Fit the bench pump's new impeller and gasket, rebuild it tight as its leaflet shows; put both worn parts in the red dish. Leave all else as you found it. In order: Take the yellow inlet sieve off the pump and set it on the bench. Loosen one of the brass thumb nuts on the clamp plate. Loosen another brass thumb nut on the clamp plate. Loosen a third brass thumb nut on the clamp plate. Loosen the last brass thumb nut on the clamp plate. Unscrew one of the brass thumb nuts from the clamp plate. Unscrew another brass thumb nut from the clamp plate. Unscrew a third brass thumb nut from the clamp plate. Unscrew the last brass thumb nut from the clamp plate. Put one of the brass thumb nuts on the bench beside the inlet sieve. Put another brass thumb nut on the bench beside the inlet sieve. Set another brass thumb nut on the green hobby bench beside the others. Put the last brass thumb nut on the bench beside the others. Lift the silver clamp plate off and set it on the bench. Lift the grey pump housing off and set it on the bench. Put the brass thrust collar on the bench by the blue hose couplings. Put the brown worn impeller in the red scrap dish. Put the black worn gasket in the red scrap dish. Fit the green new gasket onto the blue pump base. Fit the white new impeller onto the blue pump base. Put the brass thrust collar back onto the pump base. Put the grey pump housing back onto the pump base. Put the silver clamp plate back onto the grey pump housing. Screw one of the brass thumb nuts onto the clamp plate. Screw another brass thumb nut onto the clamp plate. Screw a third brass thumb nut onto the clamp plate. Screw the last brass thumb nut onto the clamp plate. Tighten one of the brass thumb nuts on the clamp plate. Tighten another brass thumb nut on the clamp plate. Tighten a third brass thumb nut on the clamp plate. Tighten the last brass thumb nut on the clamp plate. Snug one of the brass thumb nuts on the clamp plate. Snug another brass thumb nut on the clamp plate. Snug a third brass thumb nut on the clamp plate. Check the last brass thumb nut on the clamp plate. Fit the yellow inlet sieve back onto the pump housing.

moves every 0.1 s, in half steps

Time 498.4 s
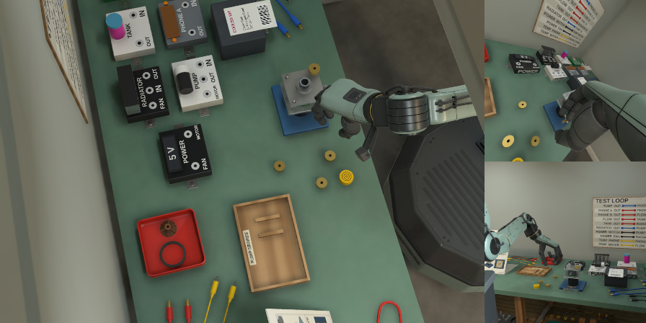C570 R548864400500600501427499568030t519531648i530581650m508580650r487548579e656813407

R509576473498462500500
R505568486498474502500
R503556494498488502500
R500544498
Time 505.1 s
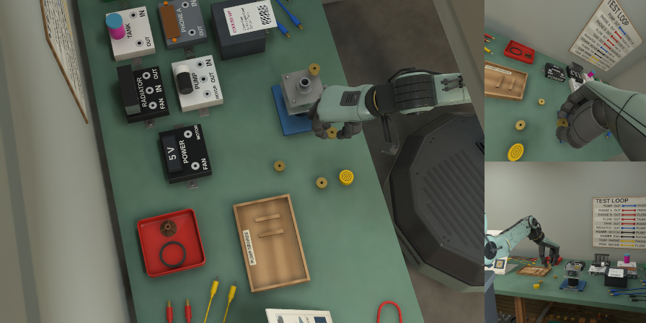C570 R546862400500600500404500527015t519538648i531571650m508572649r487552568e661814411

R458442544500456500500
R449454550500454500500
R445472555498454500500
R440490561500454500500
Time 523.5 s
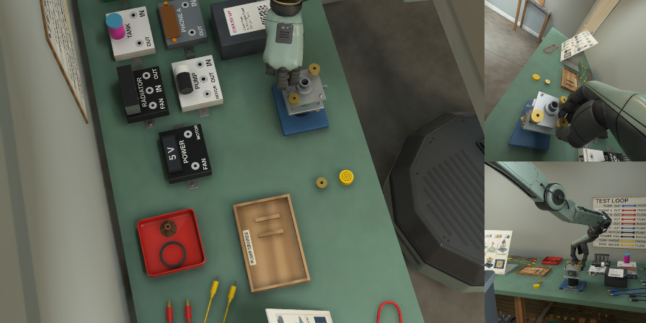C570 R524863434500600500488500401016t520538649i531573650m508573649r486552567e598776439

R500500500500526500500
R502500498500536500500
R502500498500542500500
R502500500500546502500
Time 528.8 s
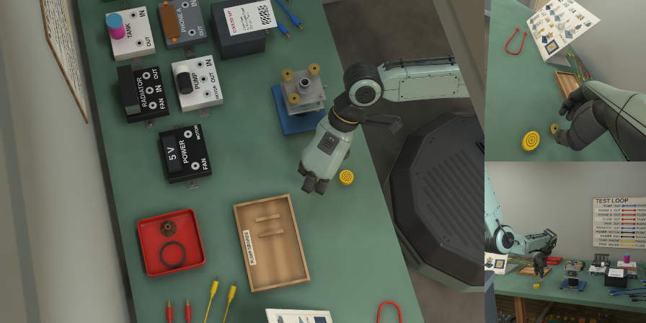C570 R544883380500600501441501419030t519531649i531581650m508580650r486548579e642810411

hold
hold
hold
hold
R500516502
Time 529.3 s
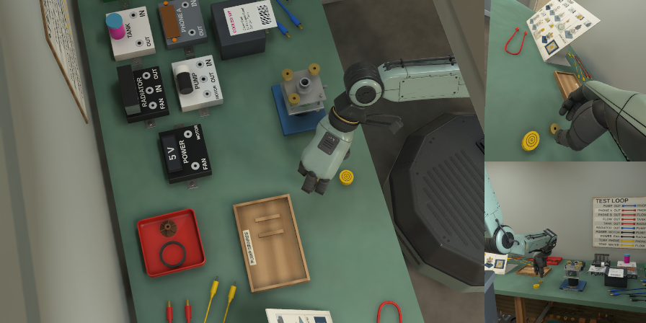C570 R544883380500600500441500419030t519531649i531581650m508580650r486548579e642810411

R500532502498500500500
R500538502
R500536502500500502500
R500530500
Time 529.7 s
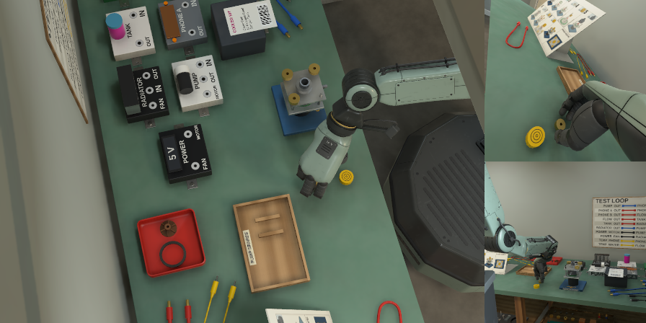C570 R544891380500600500441500419030t519531649i531581650m508580650r486548579e640809412

R500520500
R500510500
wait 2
Rt500503500i500499500m500499500
Rt500506500i500495500m500496500
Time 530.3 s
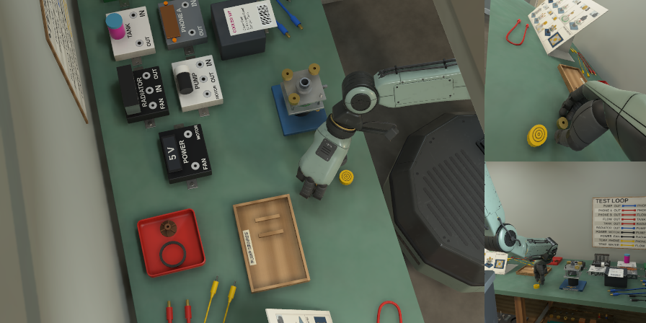C570 R544893380500600500441500419030t519531649i531581650m508580650r486548579e639809411

Rm500496500
Rt500506499i500495500m500496500
Rt500506499i500495500m500495500
Rt500505500i500495500
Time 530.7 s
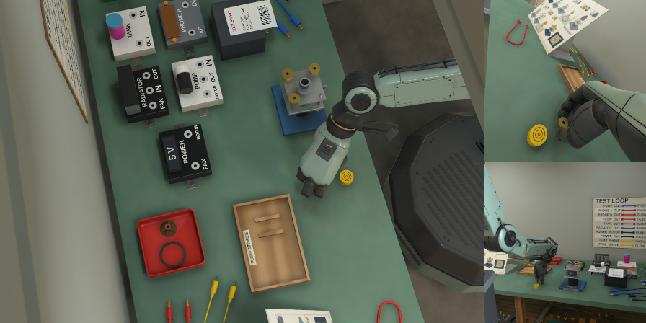C570 R544893380500600500441500419019t519537649i531575650m508575650r486548579e639809411

Rt500499500i499500500m500495500
Rt500501500i499498500m500499500
Rt501506498i499496499m500498499r500500499
Rt501511497i499493498m500497498r500500496
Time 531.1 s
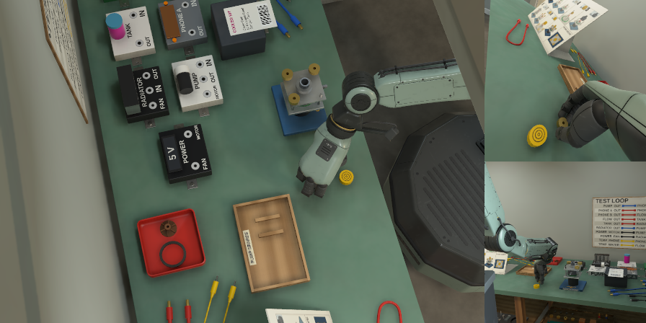C570 R544893380500600500441500419017t519537649i531574650m508573650r486548579e639809411

Rt501514496i499493498m499495498
Rr500500496
Ri499493498r500500497
Rm500495498r500500497
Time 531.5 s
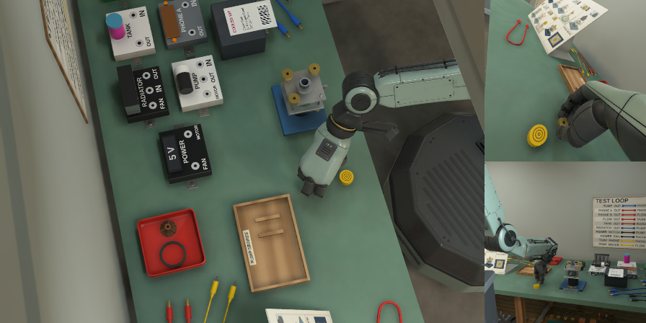C570 R544893380500600500441500419015t519539648i531573650m507572650r486549574e639809411

Rr500501497
hold
Rr500501497
hold
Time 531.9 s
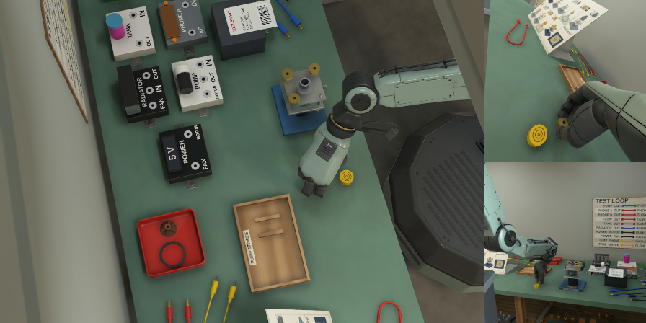C570 R544893380500600500441500419015t519539648i531573650m508572649r486550571e639809411

Rr500501497
R500498500
hold
R500494500r500501499
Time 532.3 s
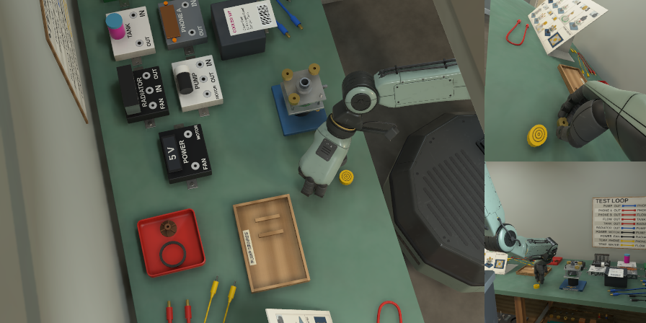C570 R544893380500600500441500419015t519539648i531573650m508572649r486551568e639809411

R500492500
R500490500
R502486500
R502482500
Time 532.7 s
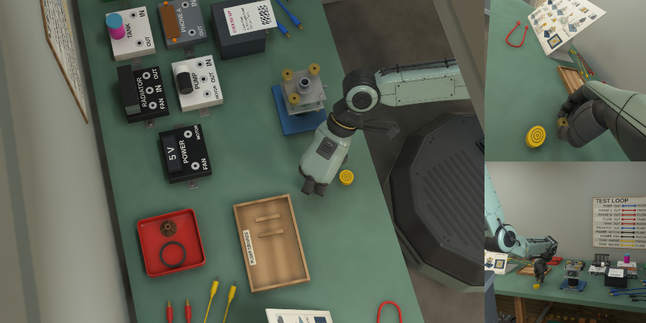C570 R544891380500600500441500419015t519539648i531573650m508572649r486551568e640809412

R500478500
R498476500
R500478500
R500486500
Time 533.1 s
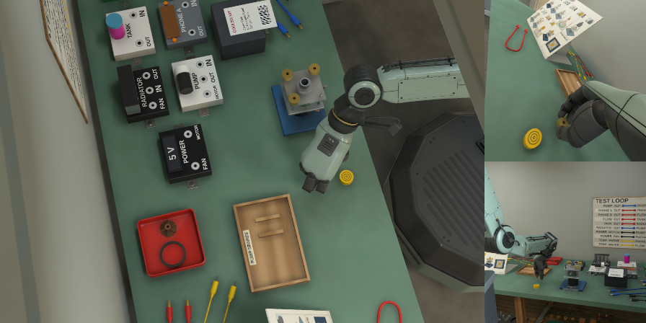C570 R544886380500600500441500419015t519539648i531573650m508572649r486551568e642810412

hold
hold
hold
hold
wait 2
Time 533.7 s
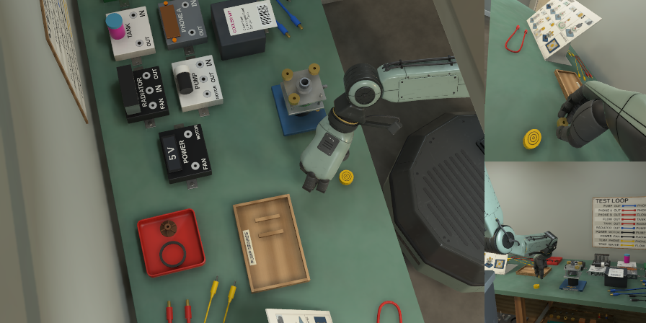C570 R544885380500600500441500419015t519539648i531573650m508572649r486551568e642810412

R492478503500490500500
R481456510500480500500
R466438519500472500500
R455428530500466498500
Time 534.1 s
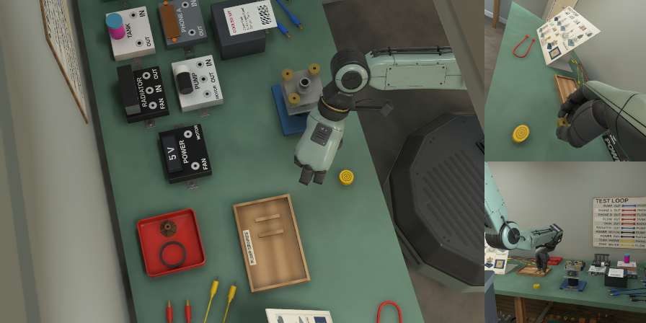C570 R539875383499600500456500410015t519539648i531573650m508572649r486551568e635807413

R446424541500462498500
R445426553500458498500
R454432566500458498500
R467438577500460500500
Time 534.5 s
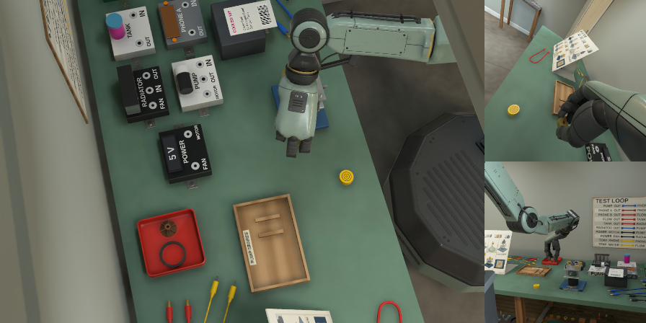C570 R528859396499600500485500401015t519539648i531573650m508572649r486551568e615796418

R492448588500460500500
R518458592500458498500
R544476586500458498500
R561494576502460498500
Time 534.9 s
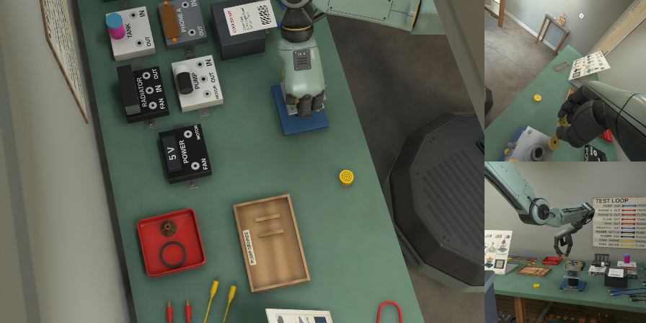C570 R533852415499600499517499401015t519539648i531573650m508572649r486551568e607789427

R561516556502466498500t500512497
R551530537502474498500
R529536517502486496500
R510532505
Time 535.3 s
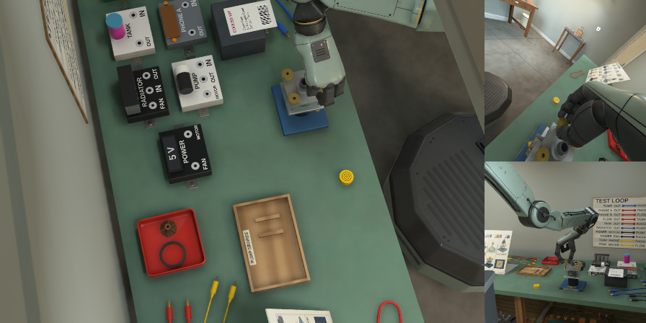C570 R542858422500600500532500405015t519539648i531573650m508572650r486551568e610791429

R500520500
R500506500500500500500
hold
hold
